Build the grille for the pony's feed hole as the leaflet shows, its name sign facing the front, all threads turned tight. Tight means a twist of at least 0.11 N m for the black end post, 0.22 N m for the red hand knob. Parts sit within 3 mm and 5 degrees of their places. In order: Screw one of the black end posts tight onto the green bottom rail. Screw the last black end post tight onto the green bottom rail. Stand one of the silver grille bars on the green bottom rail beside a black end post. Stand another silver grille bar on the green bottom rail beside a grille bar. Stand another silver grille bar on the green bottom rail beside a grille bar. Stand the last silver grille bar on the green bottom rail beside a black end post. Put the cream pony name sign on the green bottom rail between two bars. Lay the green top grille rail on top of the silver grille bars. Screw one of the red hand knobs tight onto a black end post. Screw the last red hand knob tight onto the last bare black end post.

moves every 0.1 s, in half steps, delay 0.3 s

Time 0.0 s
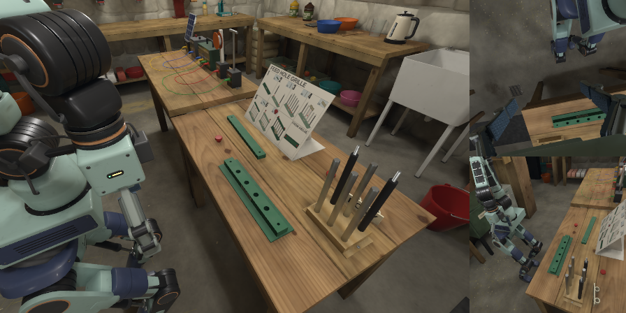C540 R460582309500600500449500586138e382480337

hold
R500496500
R500486500e500486500
R500470500e502468500
R500458500e500458500
R500450500e496458499
R500450500e496458499
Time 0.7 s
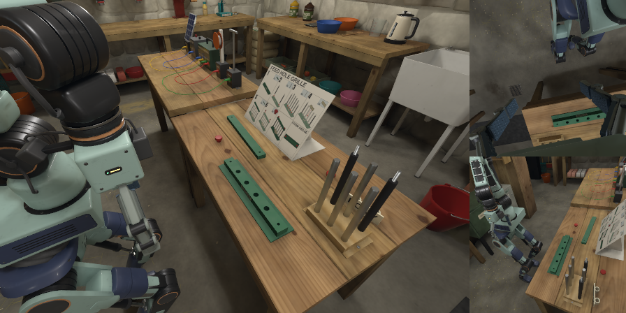C540 R460577309500600500449500586138e382476337

R500454500e498458500
R500458500e500458500
R500460500e502460500
R500462500e502460500
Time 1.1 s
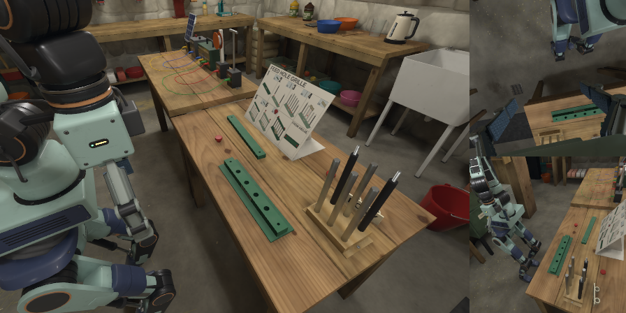C540 R460568309500600500449500586138e381467337

R500460500e500460500
R500462500e500460500
R500464500e502460500
R500464500e502458500
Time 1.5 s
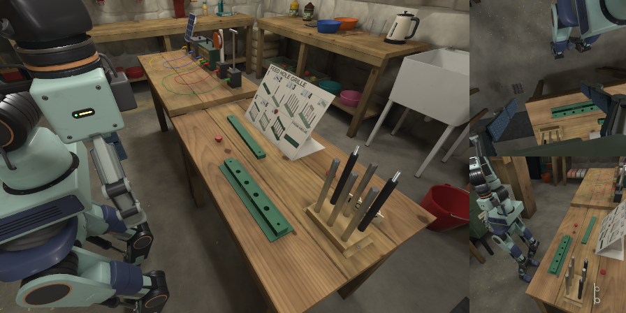C540 R460559309500600500449500586138e382458337

R500470500e506456503
R500484500e506472503
R500496500
hold
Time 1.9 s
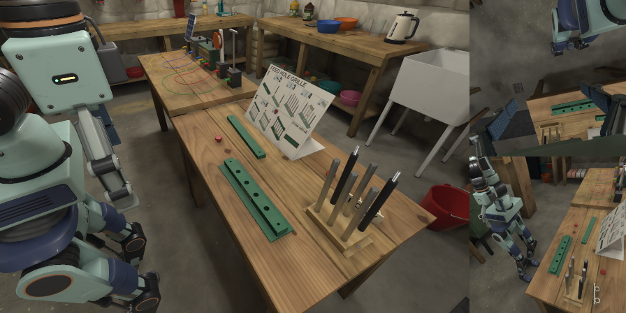C540 R460551309500600500449500586138e382449337

hold
hold
hold
hold
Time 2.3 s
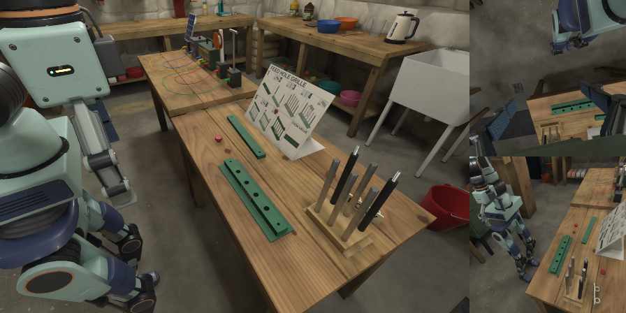C540 R460551309500600500449500586138e383448337

Re495502489
Re492502481
Re493502479
Re491502479
Re491504477
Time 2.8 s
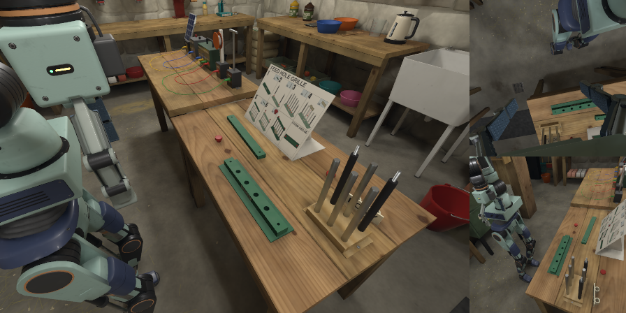C540 R460551309500600500449500586138e382448335

Re490506472
hold
Re496502487
hold
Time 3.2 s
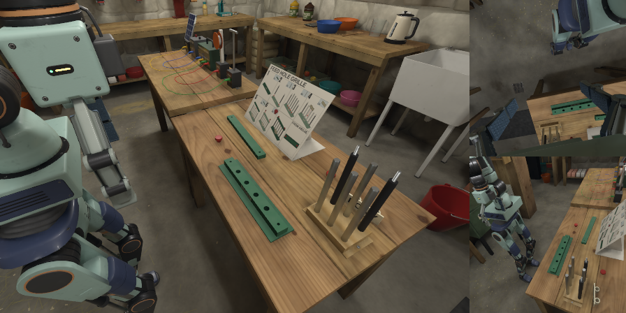C540 R460551309500600500449500586138e380449330

hold
hold
B502498500
B507492500
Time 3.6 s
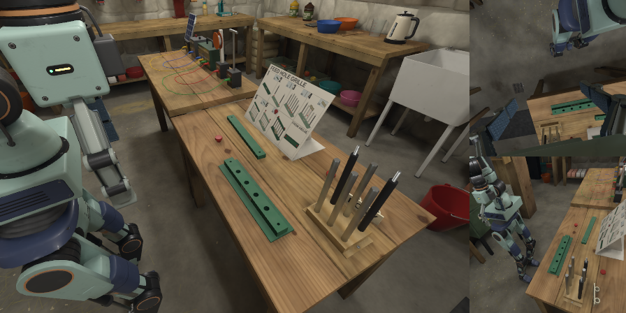C540 R460551309500600500449500586138e379450328

B513485500
B519479500
B523474500
B526469500
B529466500
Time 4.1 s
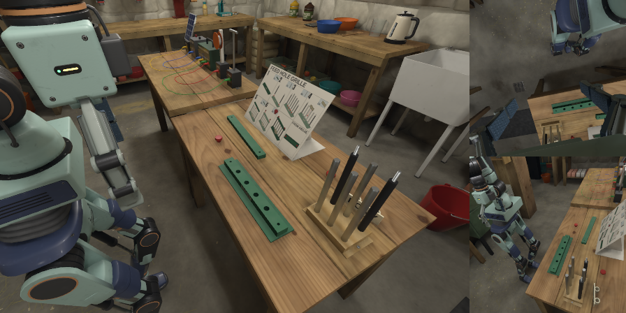C540 R465551308501600500449501586138e386450326

B531465500
B530467500
B527469501
B524473501
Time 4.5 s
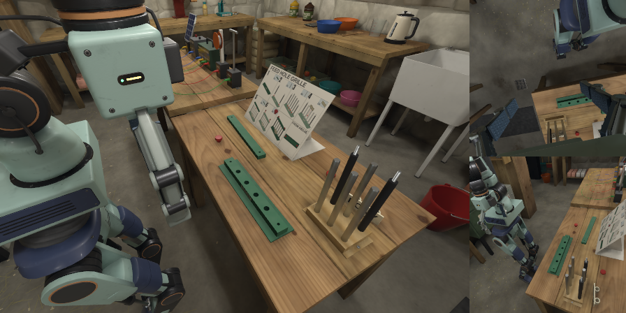C540 R482551302501600500449500586138e404450320

B519478500
B514484500
B509490500
hold
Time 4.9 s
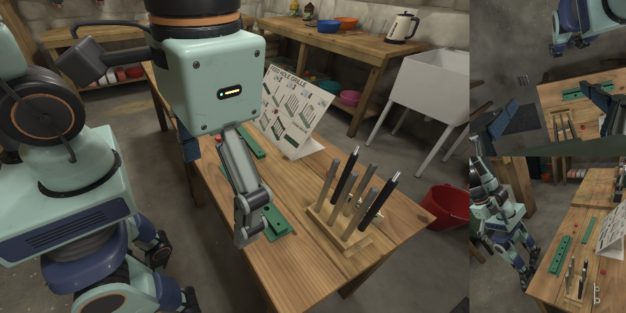C540 R499551296500600500449500586138e420450315

hold
hold
hold
hold
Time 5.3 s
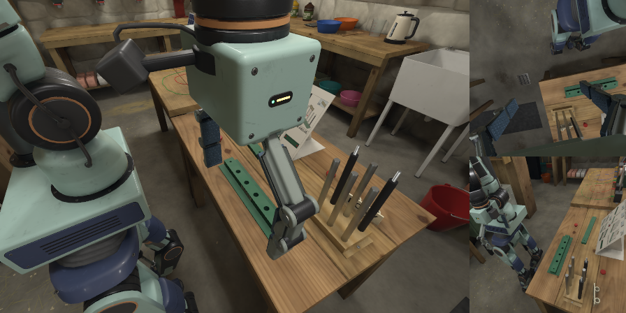C540 R503551295500600500449500586138e423450314

R518500517500496500460
R538502533500492500460
R560504550500486500460
R574504562500484500460
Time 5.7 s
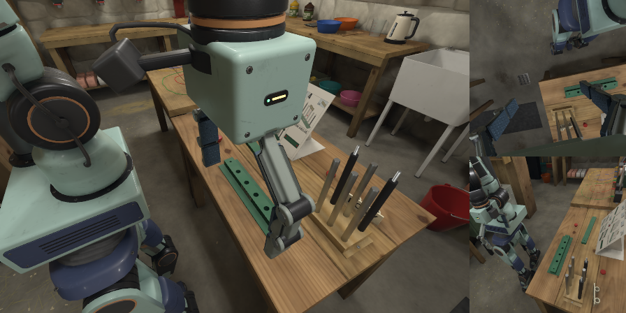C540 R503551295500600500449500586138e424449315

R579504569500482500460
R583506572500482500460
R583506572500482498460
R583506570500482498500
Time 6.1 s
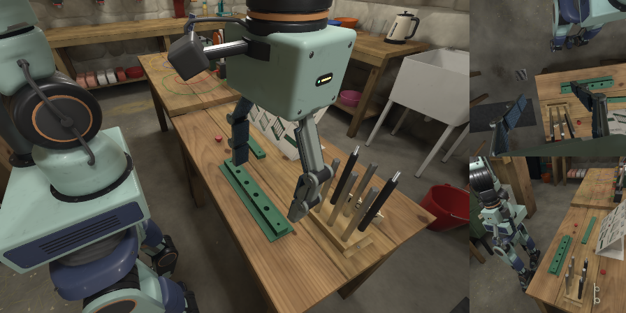C540 R517551307500600500440500580092e441448331

R581508569500482498500
R583510572500480498500
R585512572500480498500
R583514570502482500500e567542545
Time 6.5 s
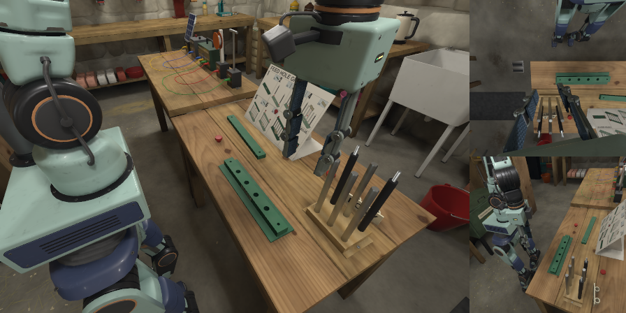C540 R535553323500600500430500571045e457454347

R581520569502482500500e565546541
R581524569500482498500e562548535
R580526567500482498500e561552528
R578532567500482498500e561556524
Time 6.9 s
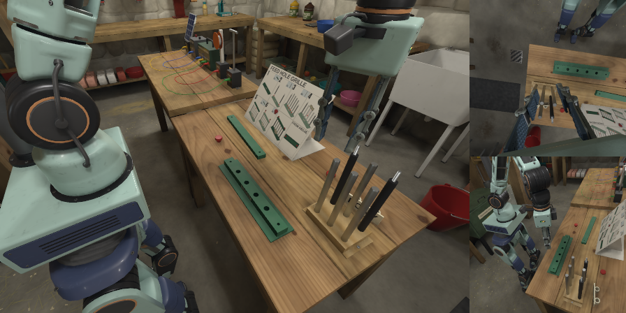C540 R553556339499600500420499560045e472463357

R578540567500482498500e562560520
R572546562502482498500e558564516
R560546550502484498500
R546540536500488498500
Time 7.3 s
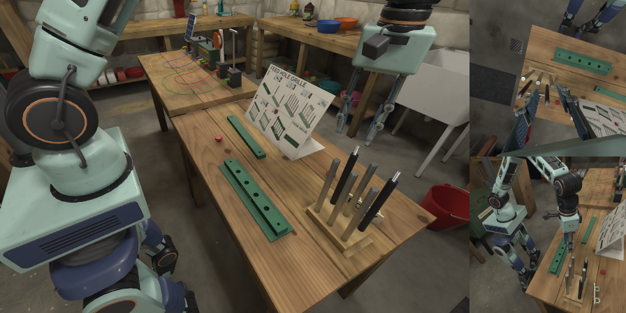C540 R570562354499600499413499549045e487476363

R529526522501492496500
R515512510
hold
hold
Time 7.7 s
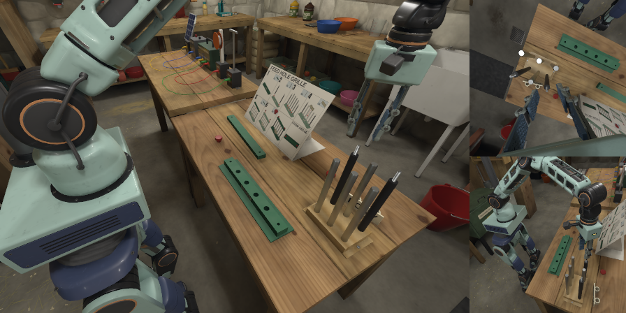C540 R582572365499600499408499538045e496487365

hold
R500500500
hold
hold
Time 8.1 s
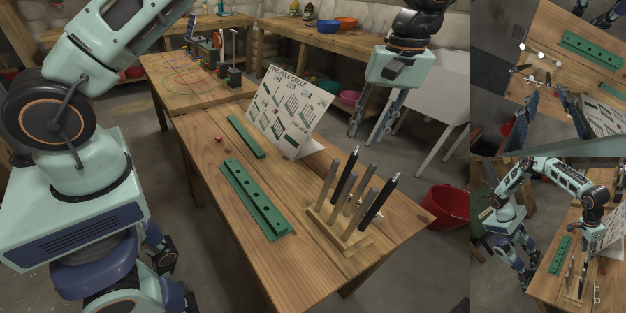C540 R582572365500600500408500538045e496487365

R500520500
R500544502
R500564502
R500574502
R498578500
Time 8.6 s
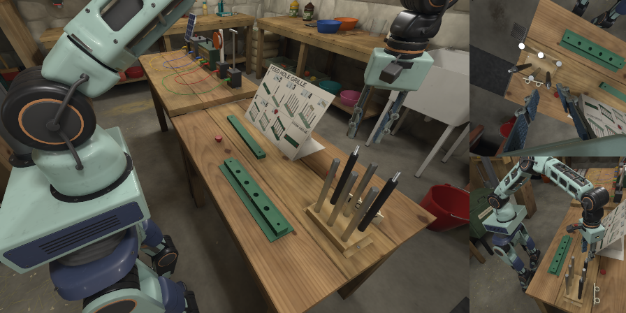C540 R582577365500600500408500538045e496489366

R500576500e515530512
R500560500e511526512
R500542502
R500520500
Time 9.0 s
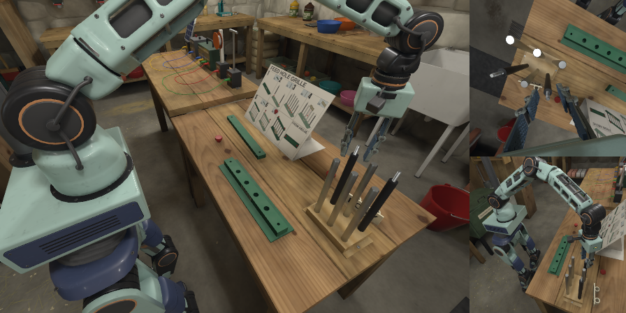C540 R582593365500600500408500538045e499494367

R500506500
hold
R500500500500498500460
R500500500500498500460
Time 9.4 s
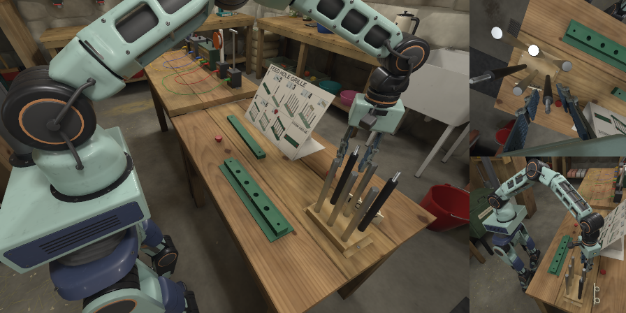C540 R582599365500600500408500538045e500497368

R500500500500500500460
R500500500500500500462
hold
hold
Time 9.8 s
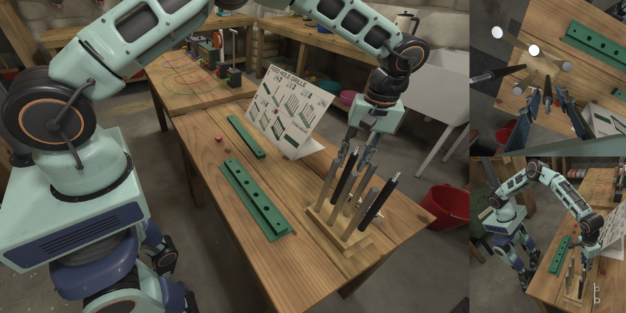C540 R582599366500600500407500538026e500497368

hold
hold
R500474500
R498450502
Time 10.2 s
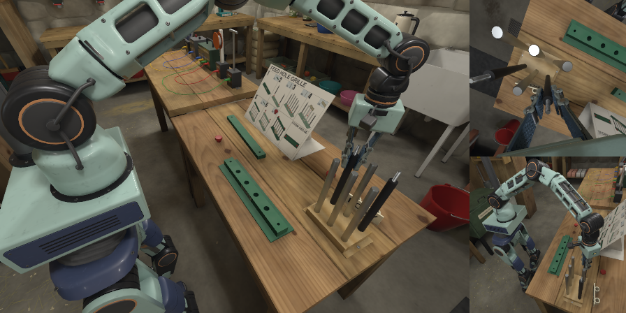C540 R582599366500600500407500538019e500497368

R489440507500490500500
R476444515500476500500
R454450528500458500500
R432456539500440500500
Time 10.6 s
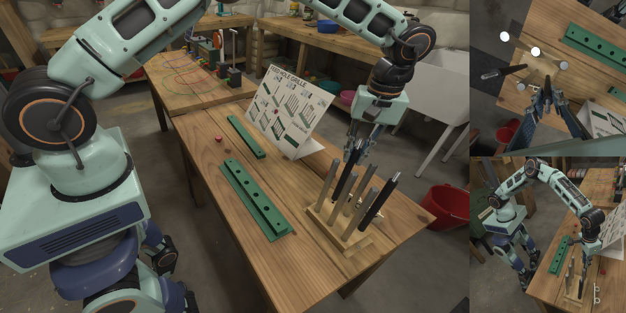C540 R581591366500600500406500535019e498492368

R417466547500430502500e434436509
R408474552500424502500e432440507
R406486552500424502500
R404492554500422502500
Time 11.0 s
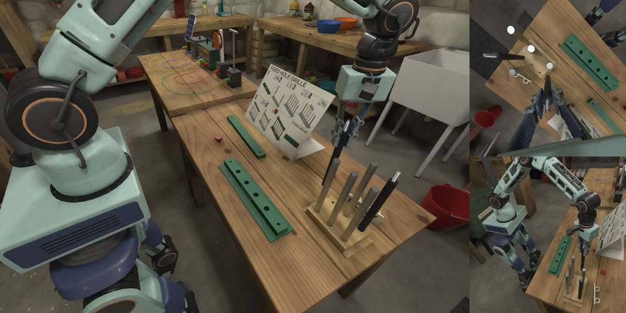C540 R568582374501600500400501494019e486479369

R404498554500422502500
R404504556500422502500
R404506554500424502500
R404510554499424504500e457474492
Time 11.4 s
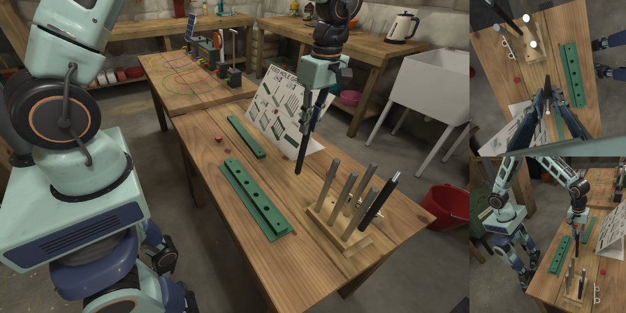C540 R547580385501600500420501440019e472467367

R404514552500424502500e460480495
R404516552502424502500e464482495
R406516552502424502500
R404520552500422502500
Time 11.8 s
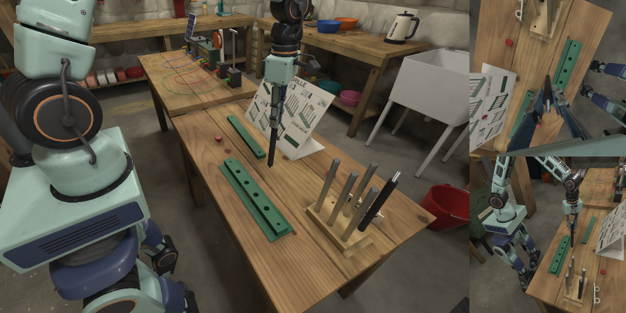C540 R526583397501600499466500406019e462461365

R408522550500426502500
R413522547500432502500
R430518537500444502500
R446514529502458502500
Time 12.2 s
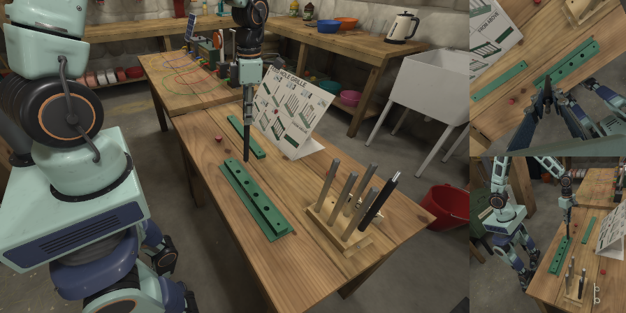C540 R506587408500600500523500403019e456459365

R467508518502474502500
R485502508500488500500
hold
hold
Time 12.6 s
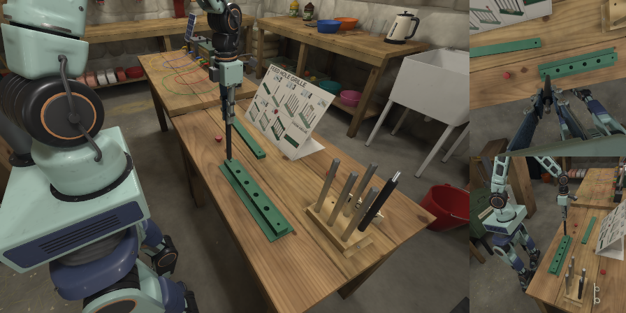C540 R493590414500600500554500416019e454459366

hold
hold
hold
hold
hold
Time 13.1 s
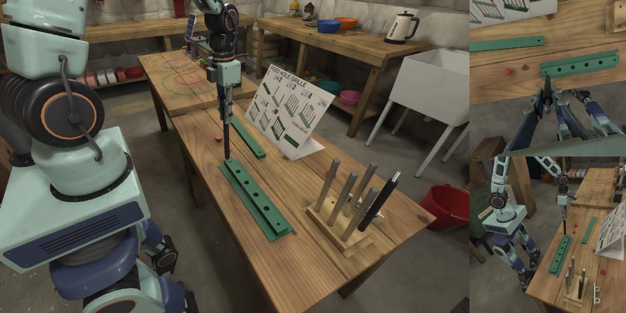C540 R493590415500600500555500416019e454459366

R507504507
R512510514
R514514514
R513514512
R507512507
R503512504e514508502
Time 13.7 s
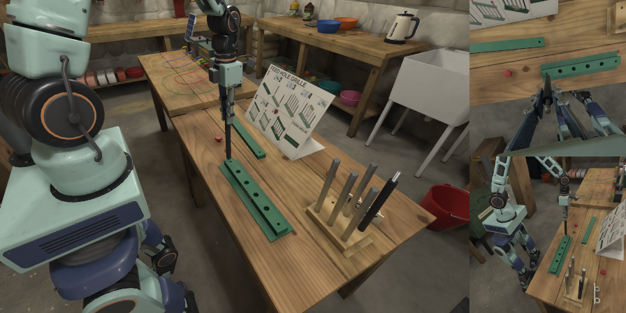C540 R495593417500600499555500416019e456460369

R502512502
R502510500
R500512498
R500514498
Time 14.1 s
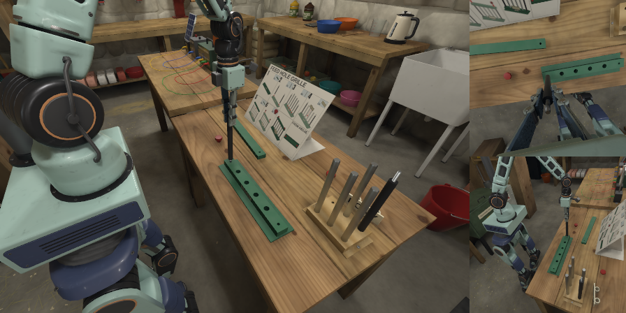C540 R496595418500600500555500416019e458462370

R500510500
hold
hold
R504504503502544500500
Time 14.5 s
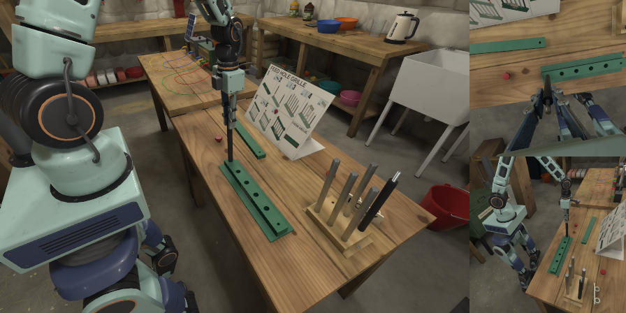C540 R496597417500600500555500416019e459463371

R504504503500588498500
R503504504500606498500
R503504504500606498500
R503504504500610498500
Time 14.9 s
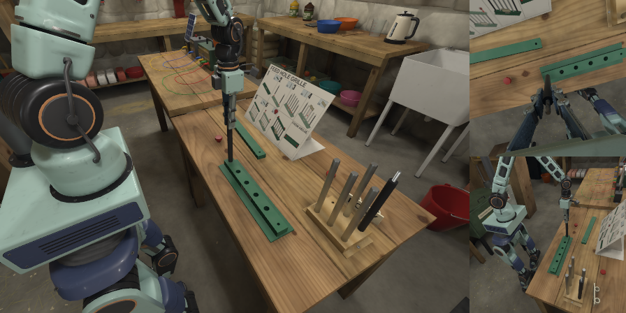C540 R496597417500600500517500401019e458463372

R503504504500608498500
R503504504500608498500
R503504504500610498500e470508528
R503504504500606498500
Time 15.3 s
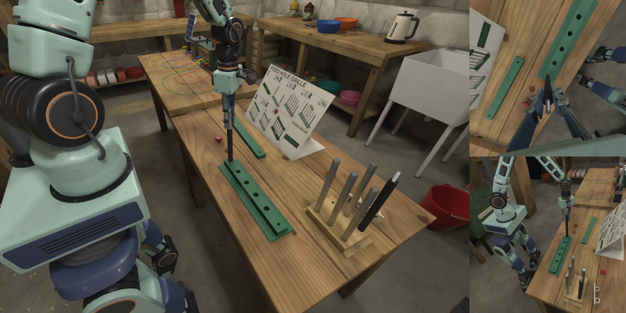C540 R496598417499600500449500414019e453464375

R503502506500608498500
R503502506500608498500
R503502506500608498500
R505502507500610498500e470516530
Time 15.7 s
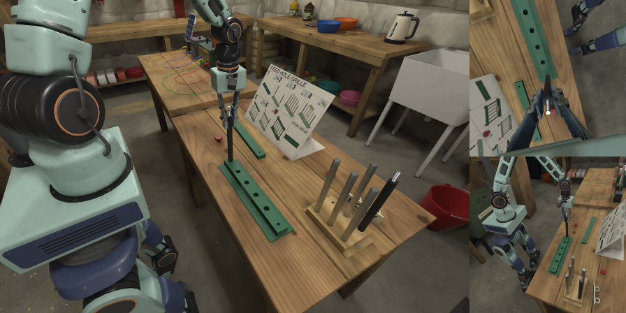C540 R496598417500600500403500477019e447465380

R505502507500608498500
R505502507500608498500
R505502505500608498500e468518528
R505502505500610498500
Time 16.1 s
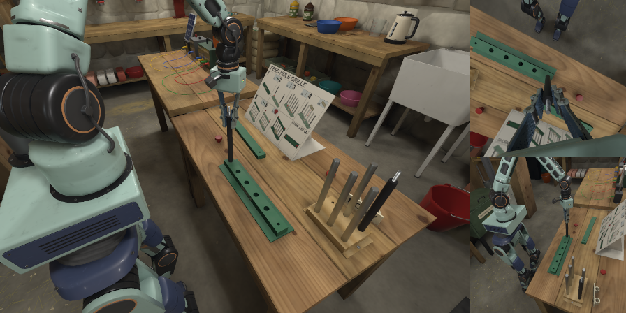C540 R496598417499600500416499554019e441467385

R505502505501608496500
R505502505501610496500
R505502505500608498500e463528531
R505500505500608498500
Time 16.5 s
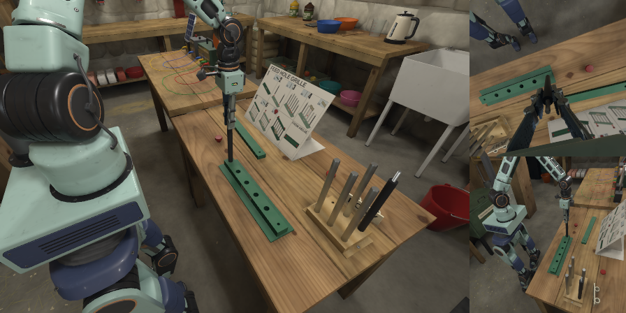C540 R495598417499600500480500598019e435471390

R505500505498608498500
R505500505498608498500
R504500503500608498500e468534528
R504500503500606498500
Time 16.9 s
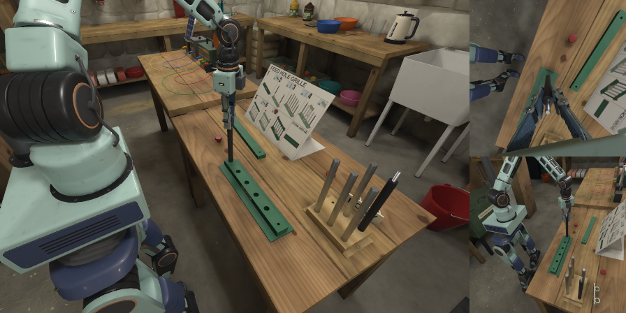C540 R496598417499600500557500582019e428476396

R504500503500608498500
R504500503500608498500
R504500503500608498500e472540527
R503500504500610498500
